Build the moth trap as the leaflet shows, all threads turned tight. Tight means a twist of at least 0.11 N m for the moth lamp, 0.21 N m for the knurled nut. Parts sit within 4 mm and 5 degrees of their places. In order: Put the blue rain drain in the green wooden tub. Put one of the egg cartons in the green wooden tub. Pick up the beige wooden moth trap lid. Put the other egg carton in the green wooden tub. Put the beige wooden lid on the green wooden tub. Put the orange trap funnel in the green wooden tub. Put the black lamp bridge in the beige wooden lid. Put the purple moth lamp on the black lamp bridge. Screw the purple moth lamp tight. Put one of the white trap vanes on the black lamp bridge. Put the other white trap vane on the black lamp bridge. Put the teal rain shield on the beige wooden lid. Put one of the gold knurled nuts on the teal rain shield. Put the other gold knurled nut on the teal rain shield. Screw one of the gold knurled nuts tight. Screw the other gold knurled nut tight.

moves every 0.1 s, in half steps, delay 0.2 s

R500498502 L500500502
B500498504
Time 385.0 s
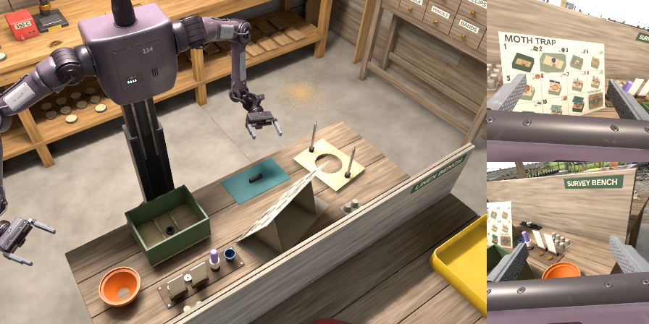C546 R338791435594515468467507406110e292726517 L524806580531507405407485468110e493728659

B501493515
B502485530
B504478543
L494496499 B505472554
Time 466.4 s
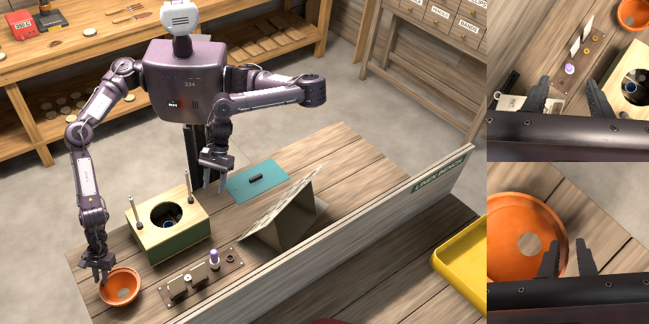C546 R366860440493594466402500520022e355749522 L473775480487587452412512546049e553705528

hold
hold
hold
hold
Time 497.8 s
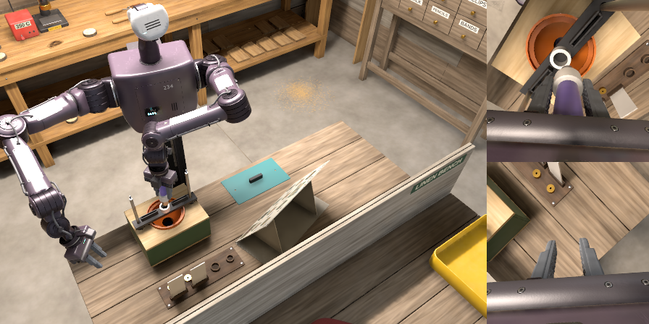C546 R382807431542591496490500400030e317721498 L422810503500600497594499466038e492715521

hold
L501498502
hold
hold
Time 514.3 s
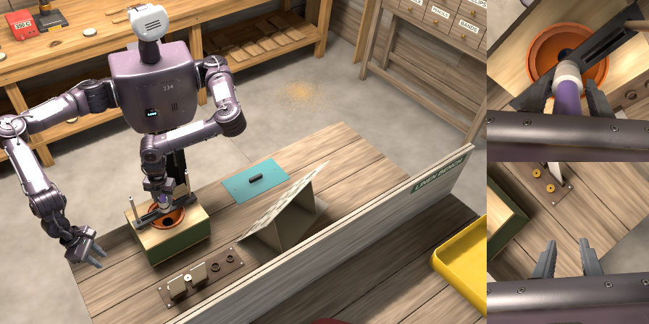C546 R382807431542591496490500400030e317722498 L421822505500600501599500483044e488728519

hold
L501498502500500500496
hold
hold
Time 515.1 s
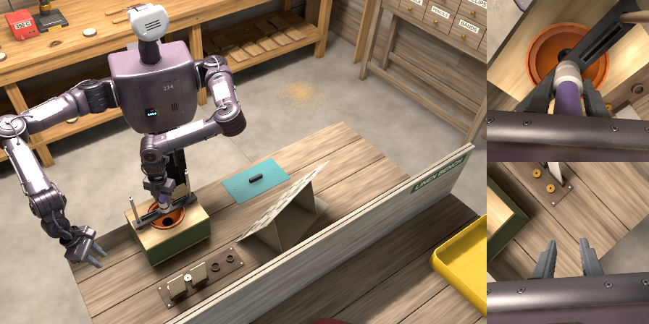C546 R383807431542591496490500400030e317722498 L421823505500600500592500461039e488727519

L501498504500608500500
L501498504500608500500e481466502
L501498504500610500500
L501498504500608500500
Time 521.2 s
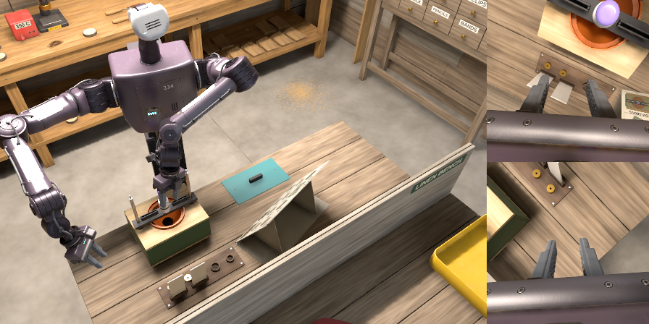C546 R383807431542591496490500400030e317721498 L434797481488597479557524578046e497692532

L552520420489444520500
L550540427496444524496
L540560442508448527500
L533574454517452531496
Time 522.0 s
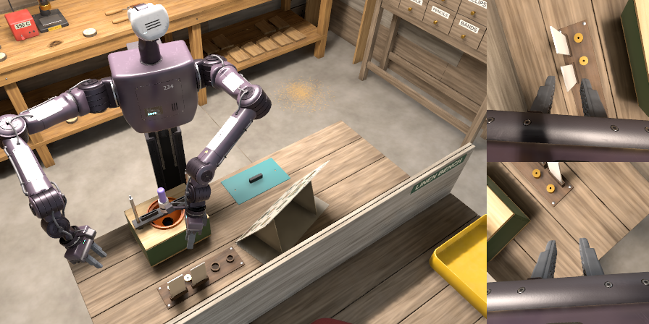C546 R383807431542591496490500400030e317721498 L452817452478593470473524593030e508716527

L516558477514470526500
L513542487510480517500
L506518493506490510500
hold
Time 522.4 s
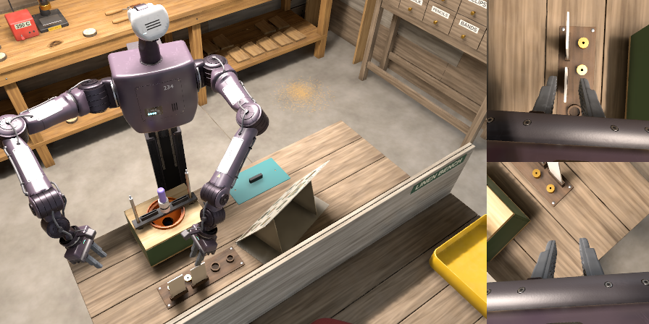C546 R383807431542591496490500400030e316721498 L456833445465591477446501584030e506735525

hold
L501498504
L501502502499498498500
L502524500500490498500
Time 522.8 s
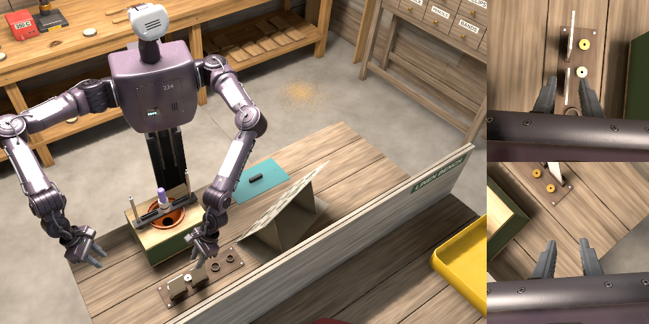C546 R382807431542591496490500400030e316721498 L455834445464590477445499584030e505736525

L502544500500482500500
L503550503500484500500
L503546503498490500500
L501540502
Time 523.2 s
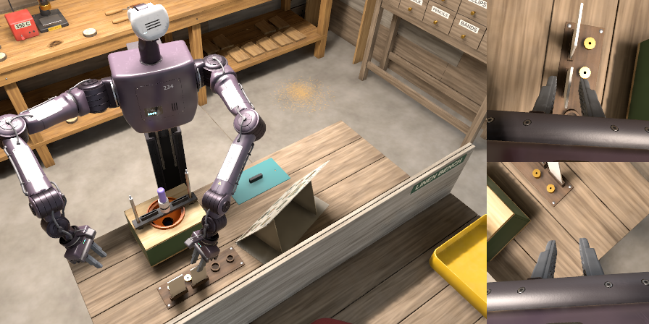C546 R382807431542591496490500400030e317721498 L456841444467591474438500579030e504739525

L501530502
L501516504
hold
hold
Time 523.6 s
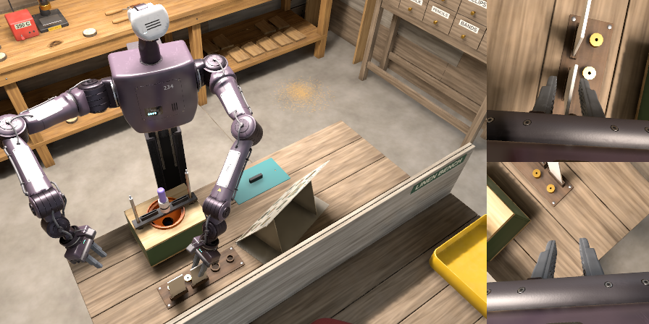C546 R382807431542591496490500400030e316721498 L456849444468591473436500577030e502745525

L501498502500500500470
hold
hold
hold
hold
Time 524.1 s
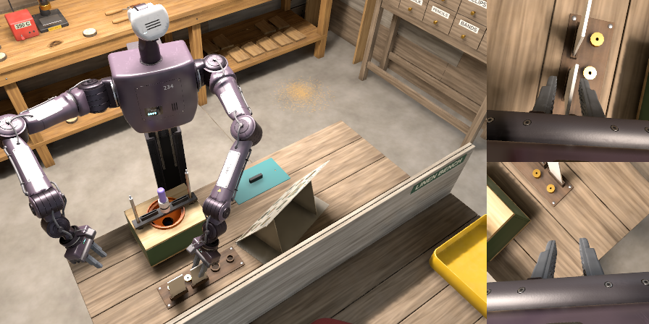C546 R382807431542591496490500400030e316721498 L456849444468591473436500577024e501746525

hold
hold
hold
L504498499498494500526
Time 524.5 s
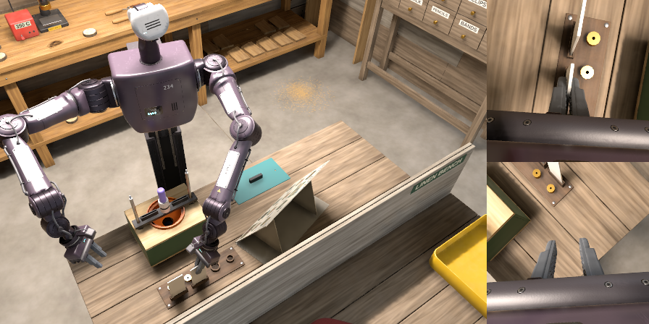C546 R382807431542591496490500401030e317721498 L455849445466591475438499579004e501746524

hold
hold
hold
L502498500
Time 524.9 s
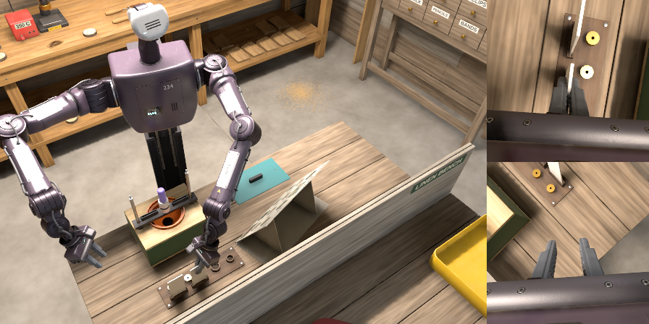C546 R382807431542591496490500400030e317721498 L455849445466591475439499579004e501746524

hold
L501486504498498500500
L501466502498498500500
L504450501498496500500
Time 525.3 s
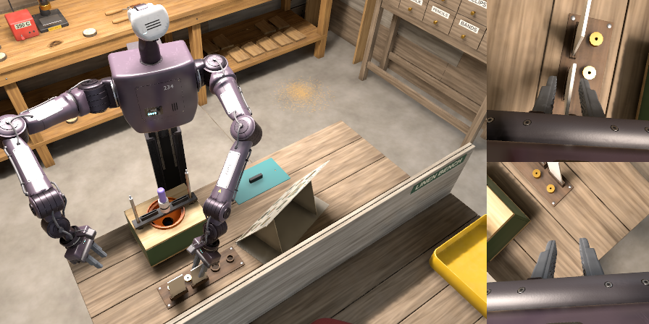C546 R383807431542591496490500400030e317721498 L456849444467591473436500577030e502745525

L504446501
L501450502500498500500
L501458502500498500500
L501468502
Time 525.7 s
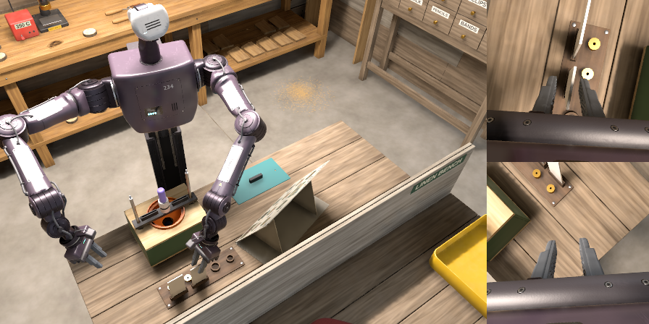C546 R383807431542591496490500400030e316721498 L456840444468590472435501576030e505740525

hold
L501496502
hold
hold
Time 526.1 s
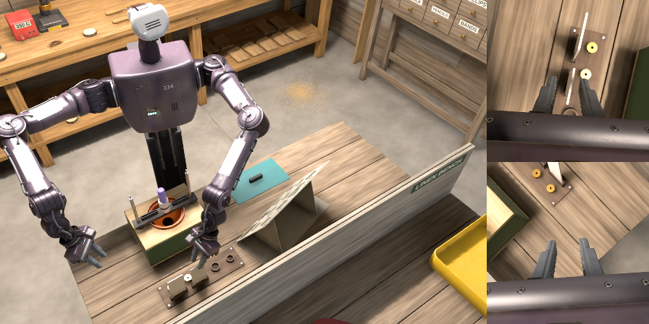C546 R382807431542591496490500400030e317721498 L456834444468590471434501575030e507737526

hold
L494498507500512500500
L489498510502524500500
L492496506500518500500
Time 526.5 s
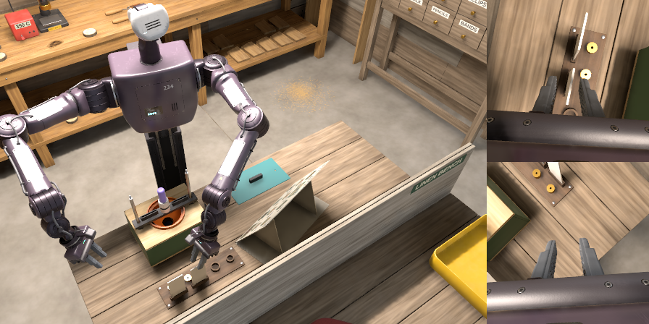C546 R382807431542591496490500400030e317721498 L456834444468590472434501575030e507737526

L499496504500506500500
L501498504
hold
hold
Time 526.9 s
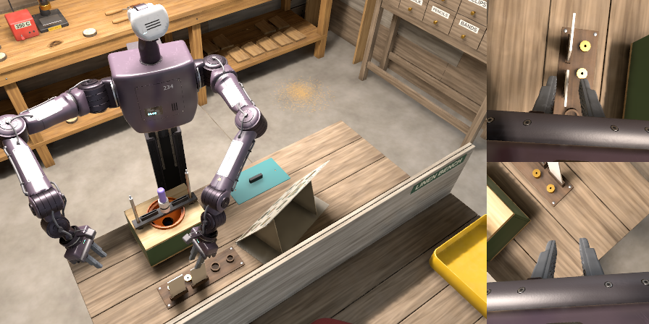C546 R382807431542591496490500400030e316721498 L455834444465591476443500582030e505736525

L501524504
L501548502
L501554502
L501546502
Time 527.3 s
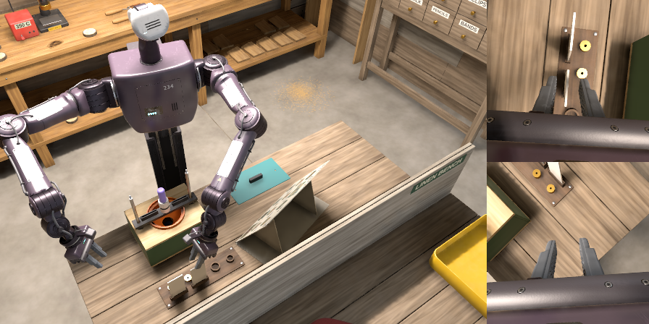C546 R383807431542591496490500400030e316721498 L455835445465591476443500582030e505737525

L503540505
L501532504
L501516504
L501504502
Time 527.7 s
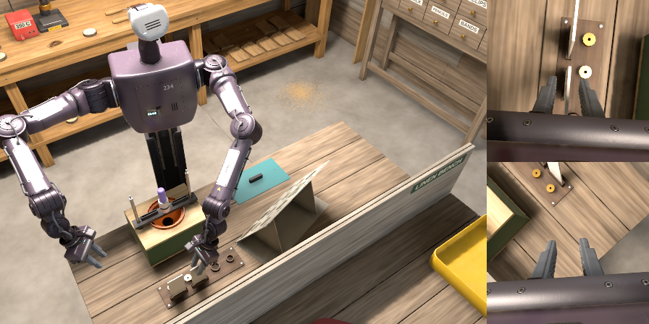C546 R382807431542591496490500400030e317721498 L455847444465591476443500582030e501744524

hold
L501498504500500500470
hold
hold
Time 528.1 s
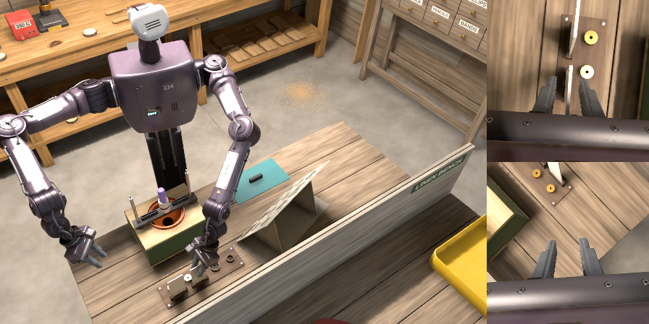C546 R382807431542591496490500400030e316721498 L455849444465591476443500582030e500746524

hold
hold
hold
hold
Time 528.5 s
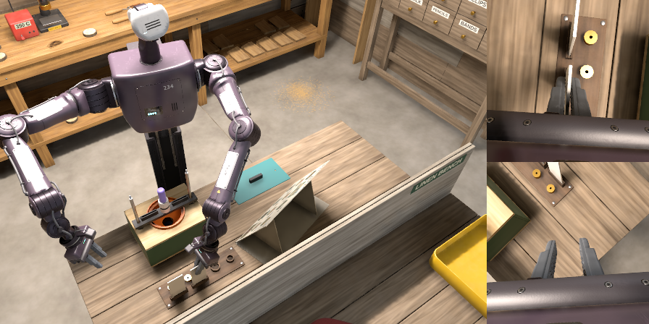C546 R382807431542591496490500400030e316721498 L455849445465591476443500582004e500746524

hold
L499484504
L499470504
L501464502
L499464504
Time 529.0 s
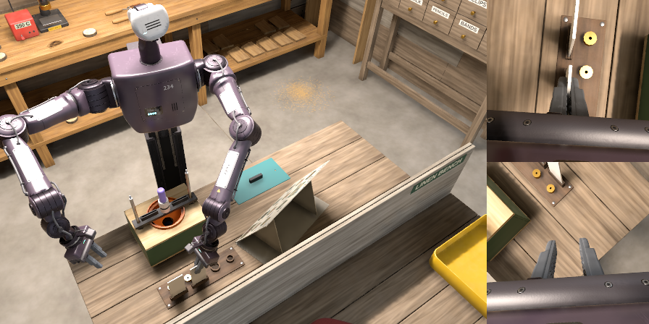C546 R383807431542591496490500400030e317721498 L455847444465591476443500582003e500745524

L485454511
L471442520
L448438529500500502500
L432440536
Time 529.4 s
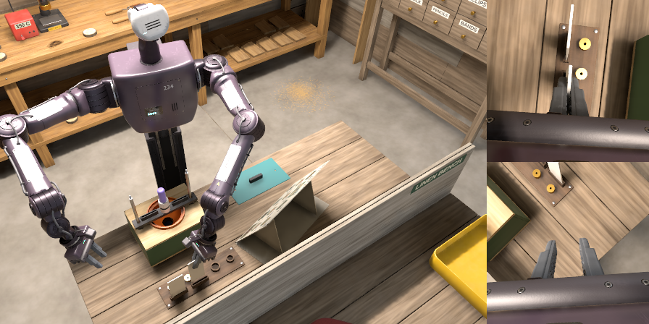C546 R383807431542591496490500400030e316721498 L453838446465591476443500582003e504740524

L427440540498502501500
Re508502494 L428440545497502503500e499468498
L431442550
L436442555500502502500
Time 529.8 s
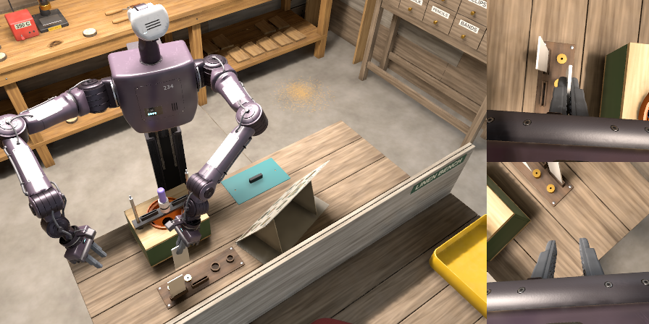C546 R382807431542591496490500400030e316721498 L438825453464590475444501583003e506733525

L442446563500502502500
L445446569
L450450575500500502500
L455452578499502504500
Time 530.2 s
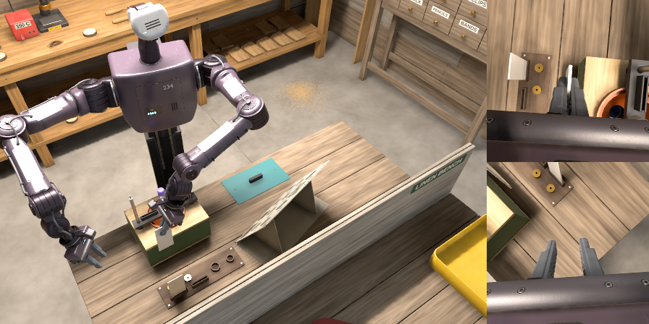C546 R382807431542591496490500400030e317722498 L423812467462589475444500583003e507725526

L456452582
L459454581500502502500
L459460579
L460470573500500502500e483484494
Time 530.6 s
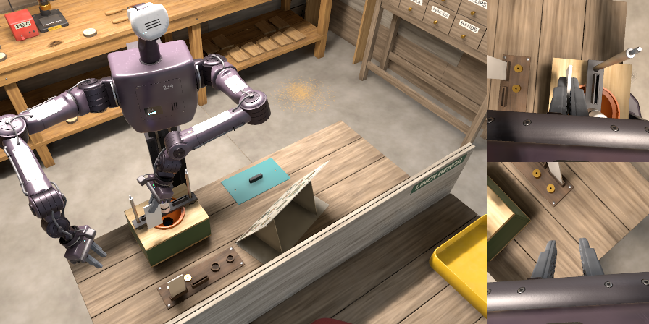C546 R383807431542591496490500400030e317722498 L413801484460588474445500584003e508720527

L472500551e485500492
L487530528500502502500e493514494
L497526512e499516498
L501508504
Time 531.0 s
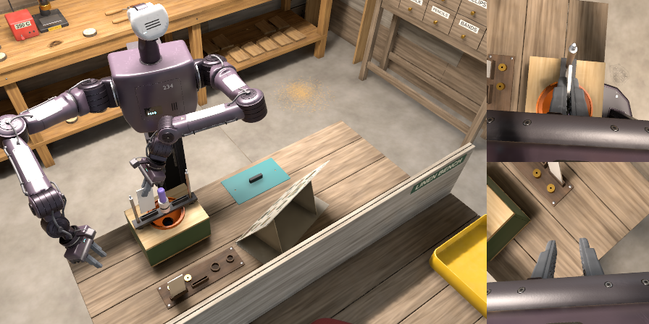C546 R382807431542591496490500400030e317722498 L407800495460588474445500584003e506719526

hold
hold
L500504502
L500508498
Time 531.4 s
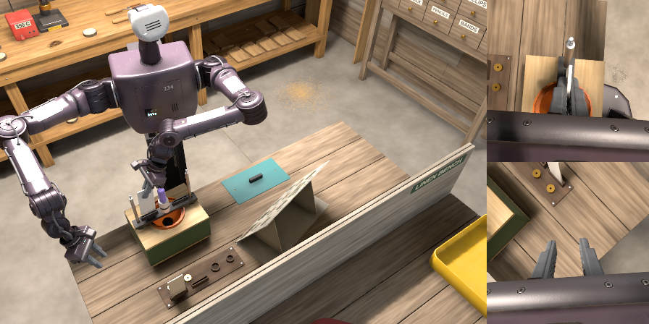C546 R383807431542591496490500400030e317722498 L407802496459588474446499584003e506721526

L500510498
L501510502
L503506505
L505502505
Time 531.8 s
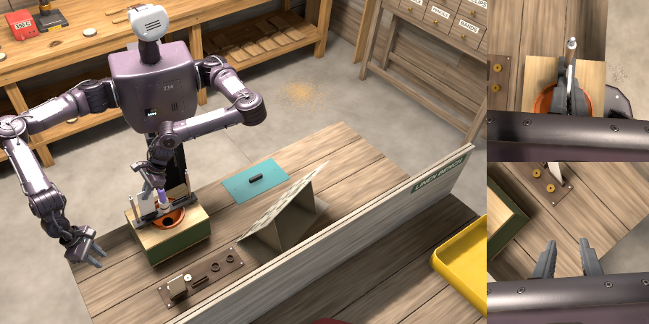C546 R382807431542591496490500400030e316722498 L406804495459588474446500584003e505722525

L501502504503500497500
L496504501504500493500
L492504498504500491500
L494504499504500493500
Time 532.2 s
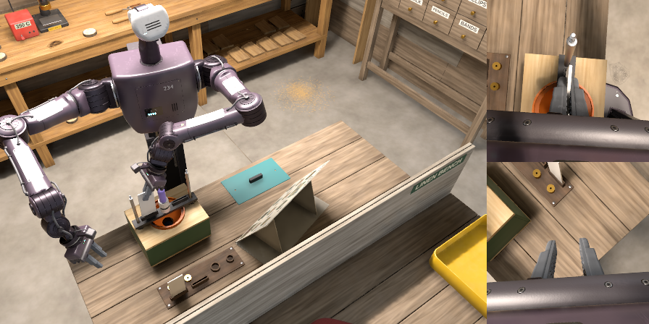C546 R383807431542591496490500400030e316722498 L407805495461589475446499584003e505722525

L498500500503500497500
hold
hold
hold
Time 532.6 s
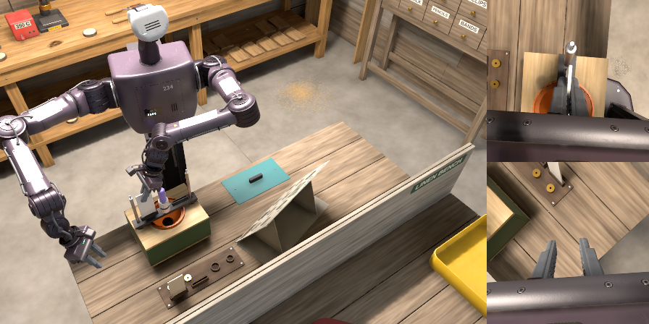C546 R382807431542591496490500401030e316722498 L405806494465591478446500584003e500721523

L501506502
L501514502
L500516502
L501514502500500500510
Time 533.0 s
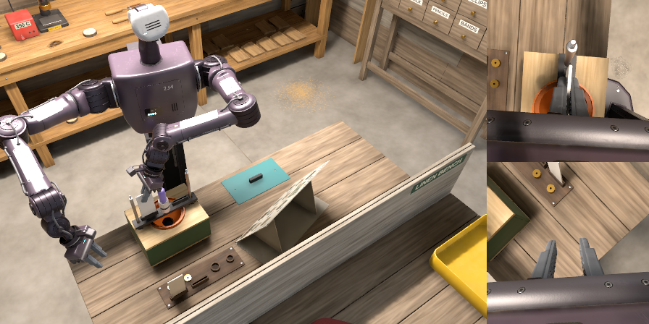C546 R382807431542591496490500400030e316722498 L405808494465591478446500584003e500722523

L501508504500500500506
hold
hold
L501496502
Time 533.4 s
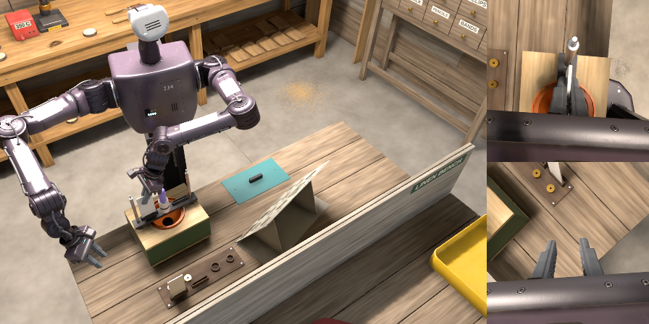C546 R383807431542591496490500400030e316722498 L405810494465591477446500584004e500723522

L501482502
L501466502
L501460504
L501460504
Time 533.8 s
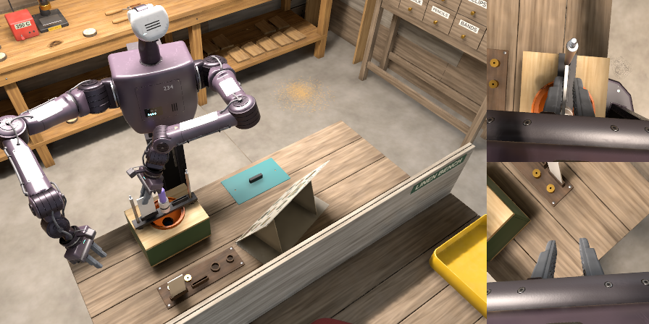C546 R382807431542591496490500400030e316722498 L405808494465591478446500584013e500722523

L501462502
L501468502
L500482502
L501494502
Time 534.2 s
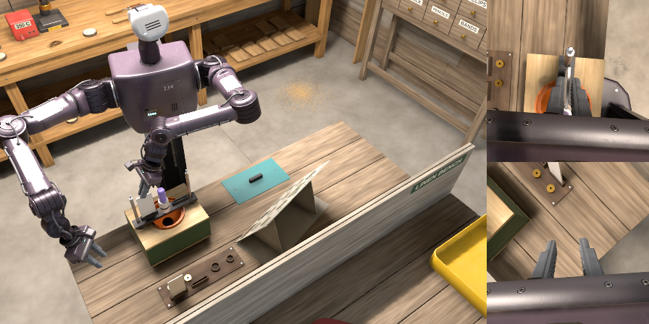C546 R382807431542591496490500400030e316722498 L405799495465591478446500584008e501718524

hold
hold
R500518502495502505500 L501490504
R498540500489506512500 L503476503498498500540
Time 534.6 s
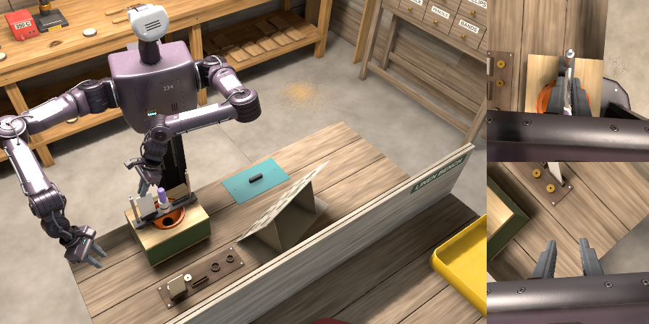C546 R382807431542591496490500400030e316722498 L405798494465591478446500584008e501717524

R496562501484508515500 L512450503496494501540
R494574499482508514500 L522426501492488500540
R496584501487506511500e518522484 L539416501488480499540
R497588503494504507500e526520477 L547412501484476500540
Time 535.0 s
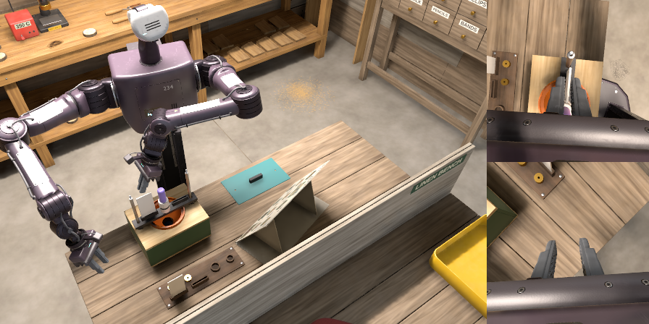C546 R382818431534593487486491401030e317724497 L407790494465590474443501582014e502714525

R499586504500502500500e526532477 L551412502483474502540
R499582504503498497500e527536480 L551414502485474501540
R499568504506496493500 L549414501487476501528
R501548504506496491500 L549412501489478504500e527448553
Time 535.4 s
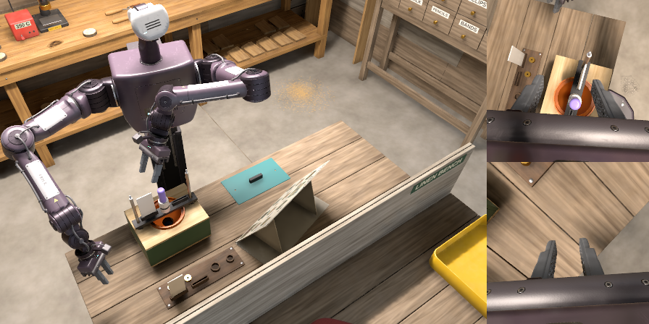C546 R381837431530594483484488402030e320730494 L417771494471586458429510570071e509704532

R501526504 L549412503488480506500e530442565
L548412505490482506500e529446570
R501496504 L548416507492484506500e524456571
L544422506495484505500
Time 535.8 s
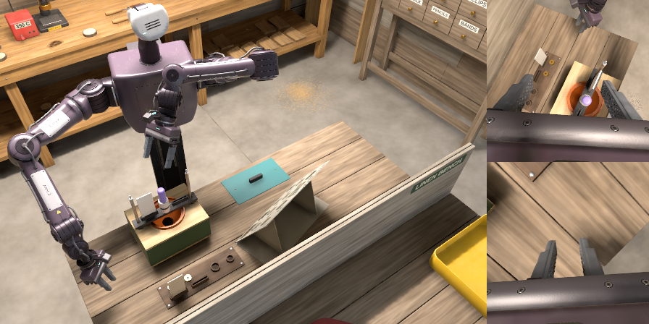C546 R381846431535593487486492401030e324735491 L428752494476581446418513556092e515692544

L534440504495488505500
L522460501497492503500
L512480501
hold
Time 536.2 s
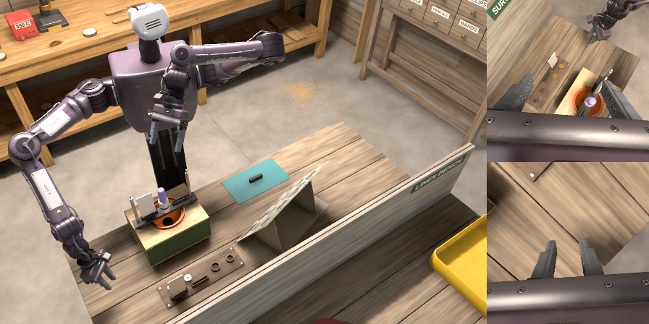C546 R381846431535593487486491401030e324735492 L436737494478577441412511547092e521685557

hold
hold
hold
hold
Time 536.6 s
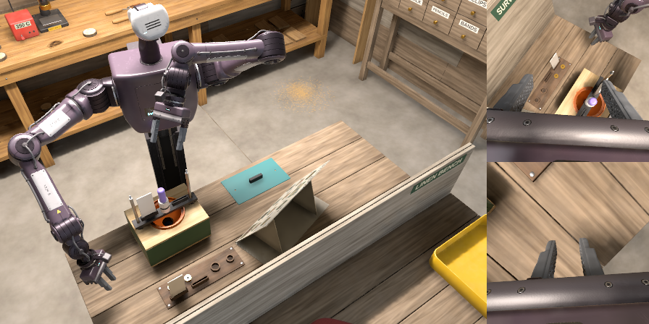C546 R381846431535593487486492401030e324735492 L437736494479578441412511546092e521685558

R503498503
R506498501
hold
hold
hold
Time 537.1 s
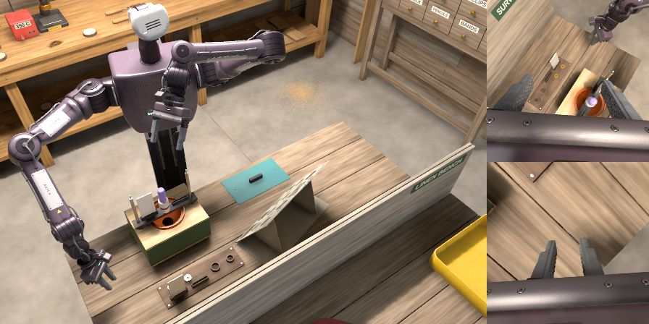C546 R382846431535593487486491401030e324735491 L437736494479578441412511546092e521685558

R501494502 L501496502
R501484502e507488496 L501484502e500488500
R501468502e507472496 L501468504e502470500
R501452502e505460497 L501454504e502460500
R499446504e502458499 L501448504e500458500
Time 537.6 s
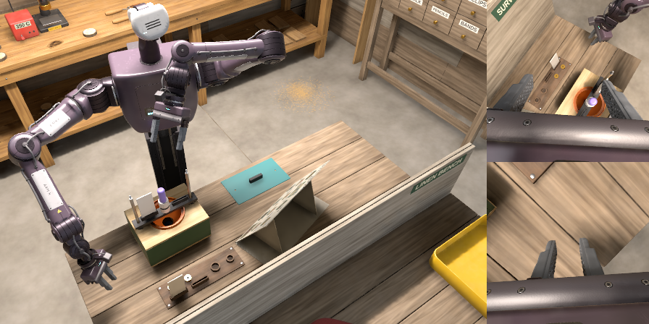C546 R382844431535593487486492401030e324732491 L437733494479578441412511546092e521682559

R499448504e502458499 L501450504e500460500
R501458502e507464496 L501460504e500464498
R501464502e507468496 L501464502e501466496
R501464502e507466496 L503464503e501466496
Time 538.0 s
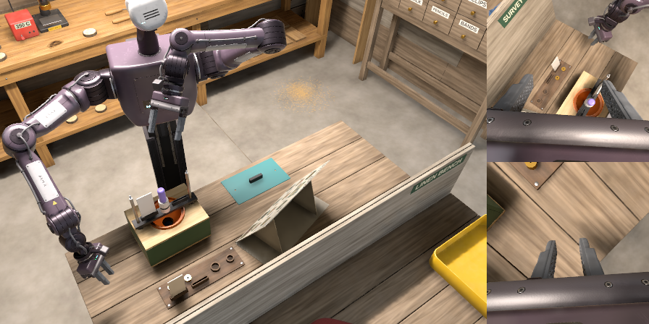C546 R382834431535593487486491401030e324724492 L437724494479578441412511546092e521674559

R500464502e507466496 L503466503e503464497
R501474502e512472494 L501478504e503470495
hold
L501498504
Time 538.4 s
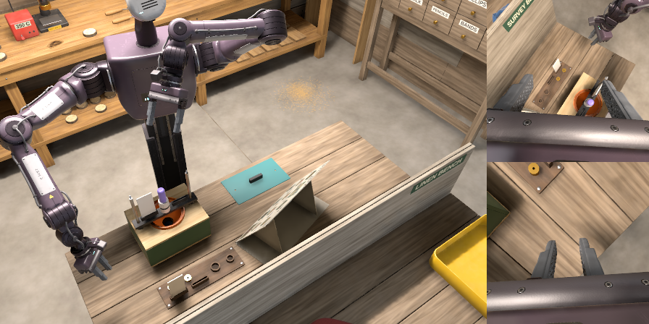C546 R382826431535593487486492401030e324716492 L437716494479578441412511546092e521666559

hold
hold
hold
B499499502
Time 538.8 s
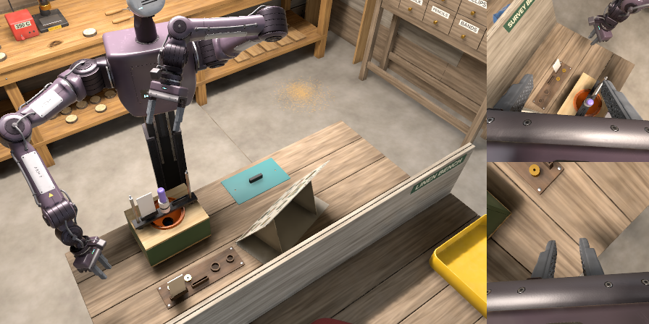C546 R382826431535593487486492401030e325715491 L437715494479578441412511546092e521664558

B498495510
B495489523
B493483536
R497498503 B490477547
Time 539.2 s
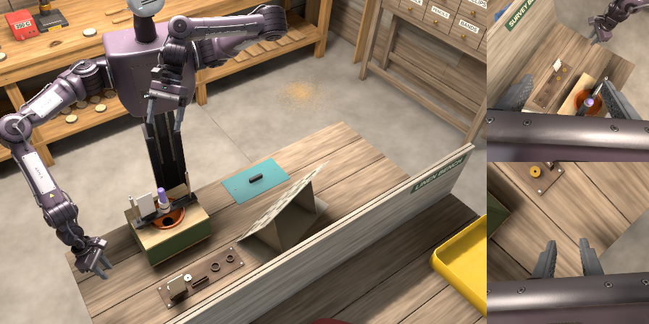C546 R385826430535593488489491401030e325715489 L438715495481578440411511543092e520664562

B489472556
B487468564
B487466570
B486464574
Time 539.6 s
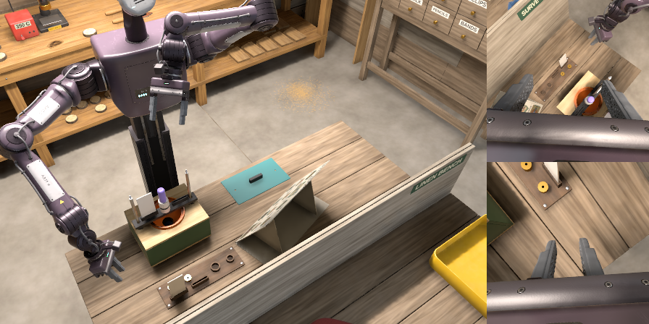C546 R397825428536593493503491400030e328715480 L440715500489578438405511530092e513664575

B486463575
B486463575
R500498502 B487464573
B487467568
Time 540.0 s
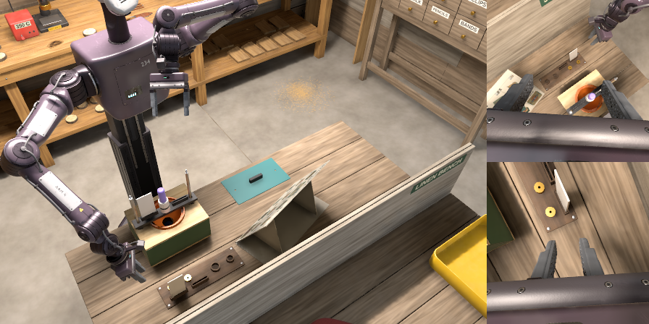C546 R416826428537593502526492404030e338715464 L442715508504578437401511508092e497664597

B488471560
B490475552
B492480542
B494485530
